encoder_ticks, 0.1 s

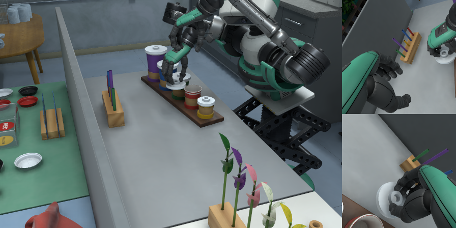R joints 127 27 -84 117 -106 86 -104, 482 39 927, 0 0 -100, 97 26 0, 26, tips 16 28 124, 21 69 125, 4 68 125, -12 63 121, -27 65 109. L joints 149 60 -87 97 117 -87 1, 499 204 1112, 1 0 -100, -71 70 0, 44, tips 15 -17 124, 21 -76 126, 4 -76 125, -12 -77 122, -28 -79 110. Torso joints 103. Base. Camera 922 1284 1495, -28 -83 -48, -95 32 0
3491,2357,1087,3374,845,3023,860,26,16,28,124,21,69,125,4,68,125,-12,63,121,-27,65,109,3748,2731,1063,3148,3381,1056,2059,44,15,-17,124,21,-76,126,4,-76,125,-12,-77,122,-28,-79,110,103,0,0,2048

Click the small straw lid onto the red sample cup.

3505,2397,1116,3461,887,3001,824,11,15,33,123,21,66,125,4,65,124,-12,63,121,-27,65,109,3753,2729,1065,3145,3382,1052,2060,44,15,-17,124,21,-77,126,4,-76,125,-12,-77,122,-28,-79,110,101,0,0,2048
